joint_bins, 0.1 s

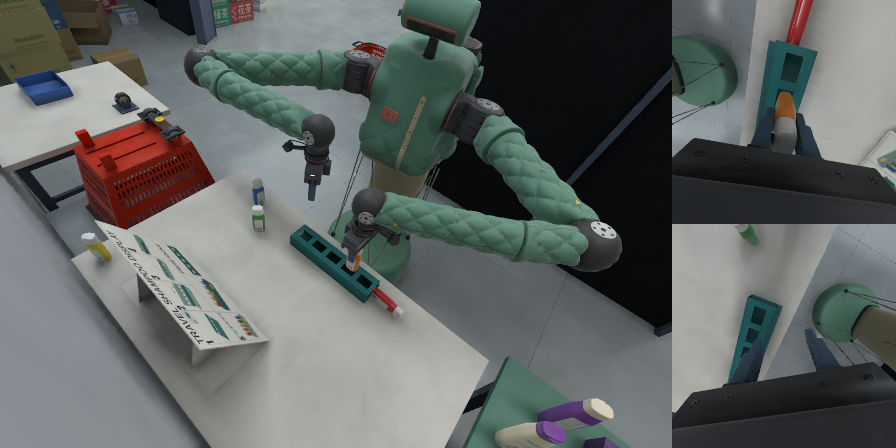R joints 95 43 -87 128 -84 93 -31, 580 -87 200, 0 0 -100, -89 -45 0, 58. L joints 96 45 -97 118 92 -86 156, 668 129 136, 0 1 -100, 99 -13 0, 26. Torso joints 596. Base. Camera 1188 276 891, -59 -26 -76, -53 84 12

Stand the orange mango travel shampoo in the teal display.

128 134 128 127 128 129 122 133 128 128 128 128 128 128 128 47 129 128 128 128
